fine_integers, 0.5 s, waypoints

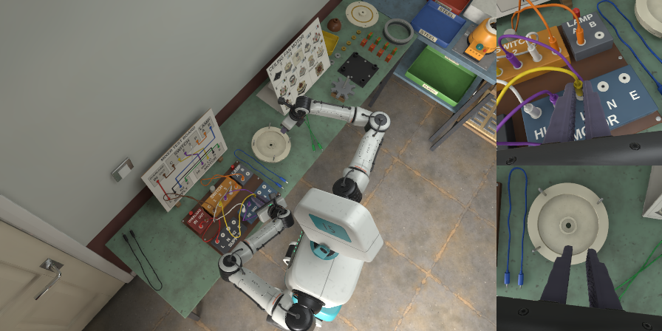R 378 -518 190, 17 -4 -98, -26 -97 -1, 20. L 375 -193 77, 61 -35 -71, -50 -87 0, 11. Base. Camera 245 379 1825, 12 -37 -92, -91 -41 5
37788,-51783,18982,30854,-4047,2741,2041,37504,-19252,7742,26460,-7023,10788,1116,0,0,0

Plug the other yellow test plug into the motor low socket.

37773,-51815,18970,30868,-4057,2784,2041,37504,-19252,7142,26573,-7097,10704,17,-1,-5,-1
